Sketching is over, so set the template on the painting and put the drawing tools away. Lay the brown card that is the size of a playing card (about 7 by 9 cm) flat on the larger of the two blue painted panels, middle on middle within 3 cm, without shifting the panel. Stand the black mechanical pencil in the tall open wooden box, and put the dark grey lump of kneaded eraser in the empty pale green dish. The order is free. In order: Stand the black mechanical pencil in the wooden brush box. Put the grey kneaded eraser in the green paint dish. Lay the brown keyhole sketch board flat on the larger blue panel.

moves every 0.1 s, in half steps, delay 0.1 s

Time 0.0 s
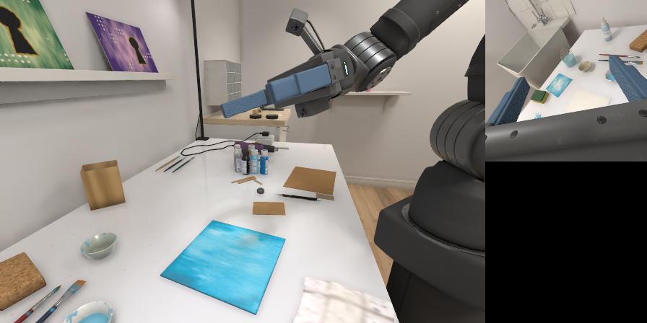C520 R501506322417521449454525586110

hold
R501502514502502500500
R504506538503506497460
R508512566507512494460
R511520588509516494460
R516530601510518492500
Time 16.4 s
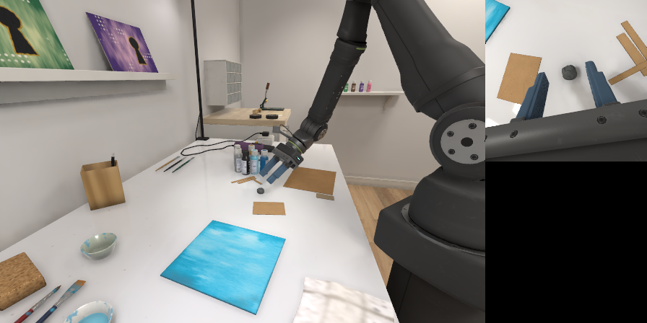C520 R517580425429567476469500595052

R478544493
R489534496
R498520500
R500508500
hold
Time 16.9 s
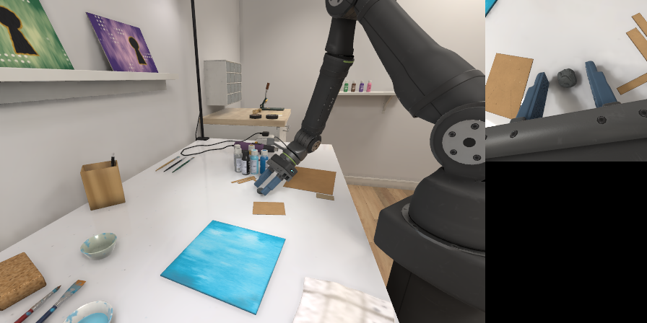C520 R514588424429567477469500595052

R500500500500500500471
hold
hold
hold
hold
R500500500500500500497
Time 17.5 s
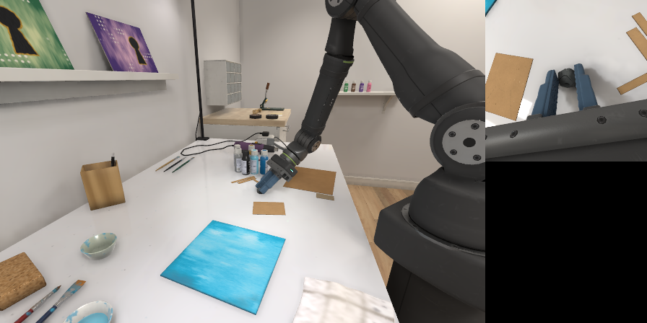C520 R514588424429567477469500595023

hold
hold
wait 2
R498480498
R493458495
R473446479
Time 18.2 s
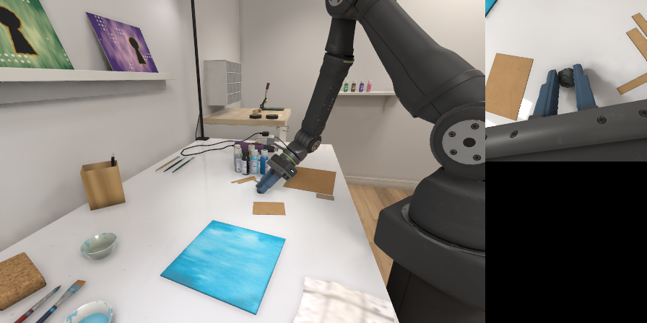C520 R514585424429567477469500595021

R449448462
R429454448500498500500
R422462441
R417470438
R416476436498498502500
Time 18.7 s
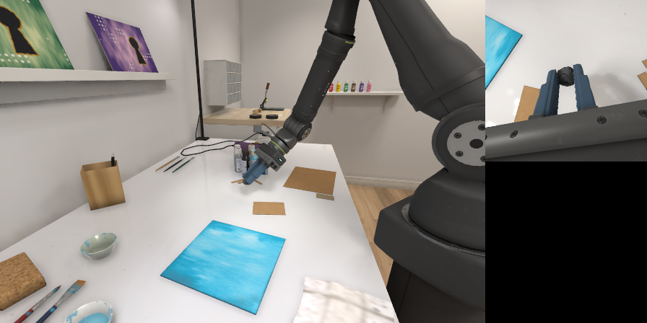C520 R499574413430567476468500595021

R417482438
R417486438
R417486438500500502500
R414488437
R417492438500498502500
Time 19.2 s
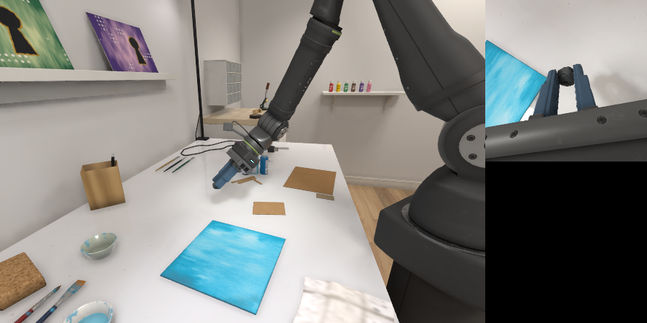C520 R477569396429566475467500594021

R416496436
R417496438
R416498436498500502500
R417500438
R414504437498498502500
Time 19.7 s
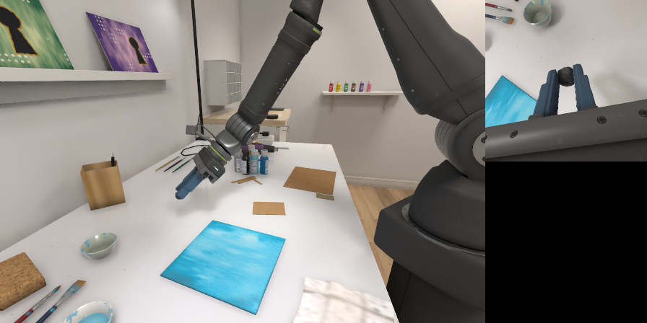C520 R455568379429565474466500594021

R417508438
R415510439
R422512443
R432514449500498502500
R449512462
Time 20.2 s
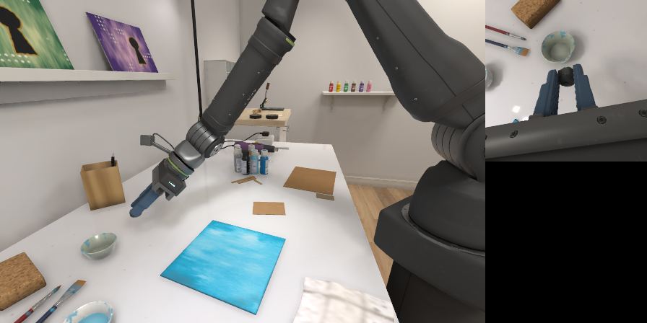C520 R434571363429565473465500594021

R466508475
R483504487
hold
R500500500
hold
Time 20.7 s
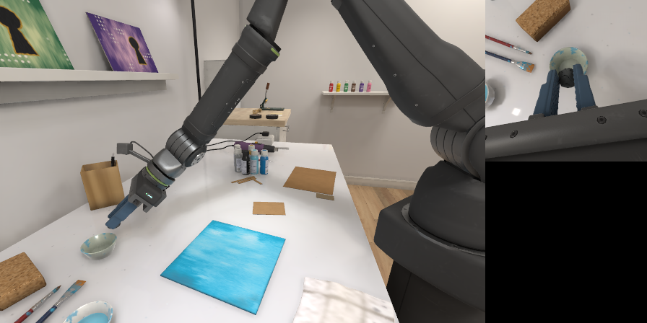C520 R427573358428564473465500594021

R498500498
R487510495
R474522491
R464532487
R462536486
R467538489
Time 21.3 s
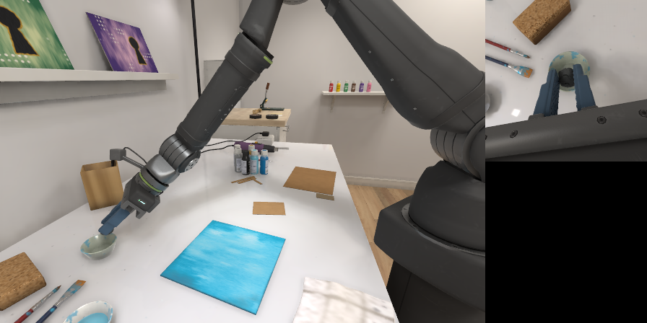C520 R422577356428564473464500593021

R480534494
R491530496
R498524498500500500507
R500514500
hold
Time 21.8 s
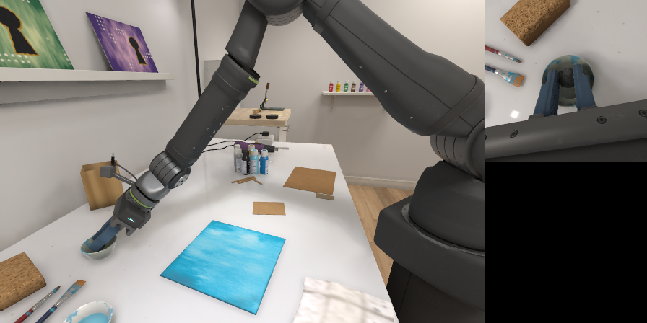C520 R418585355428564473465500593021

hold
R500500500
hold
hold
R502478500
R507456503500502500512
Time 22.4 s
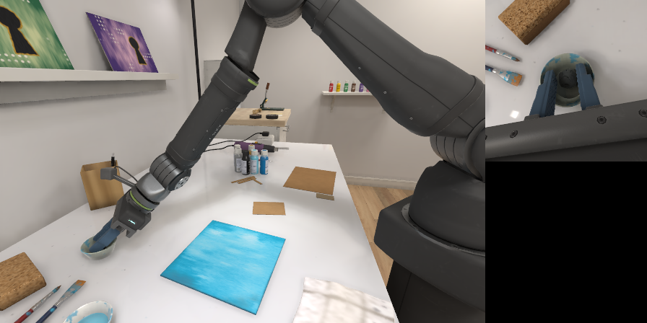C520 R418584355428564473465500594028

R534440515500506500500
R562446531500510498500
R587454540501512496500
R596470545501512496500
R604478547501514496500
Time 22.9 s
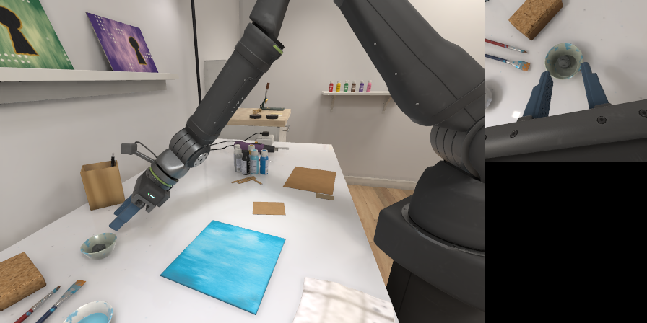C520 R434571362427566479472500596040

R603486549499514496500
R605490549501514496500
R605496549501514496500
R604498547501514496500
R605500549499514496500
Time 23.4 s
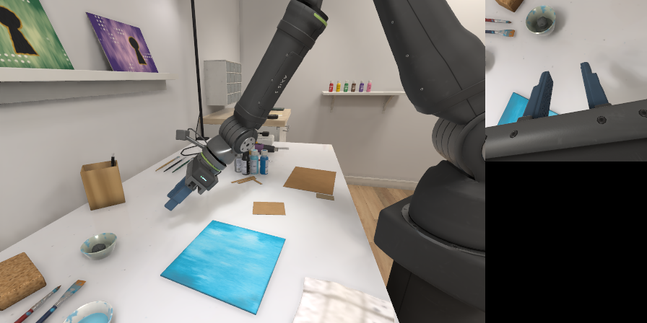C520 R462569375427568489485500599040

R602504547499514496500
R605506549501514496500
R605510549501514496500
R603512549502514498500
R602514547502514498500
